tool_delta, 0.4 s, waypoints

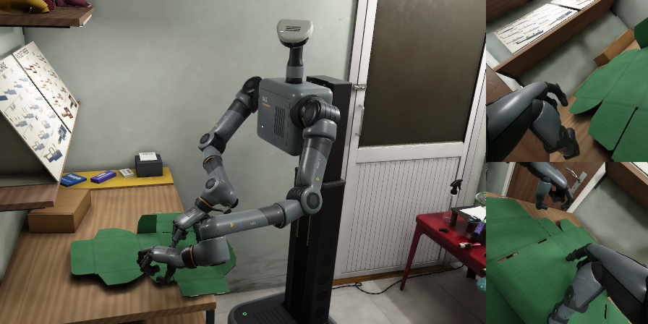R -168 787 1335, -13 99 -4, -82 -13 -56, 72, tips 16 -14 121, 29 106 124, 6 44 75, -13 41 67. L -243 754 1108, -56 83 1, 82 56 -12, 28, tips 17 -16 108, 27 -77 109, 6 -44 75, -13 -40 67. Base. Camera 807, 1 34 94, 100 -4 0

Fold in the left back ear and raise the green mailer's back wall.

R500497503489496500499t502501500i500499500m500500500r500500500 L499508513500499498501t500500500i500500500m500500500r500500499 B500500500
